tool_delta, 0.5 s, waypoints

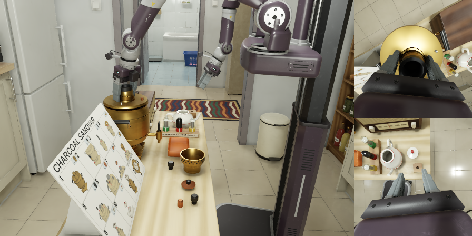R 137 423 1477, -49 87 -5, -11 0 99, 46. L -197 358 1081, -18 97 14, 62 0 79, 70. Base. Camera 608, 1 38 92, 100 -2 0

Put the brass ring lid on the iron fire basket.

R500500500 L498500507500500500490 B500500500
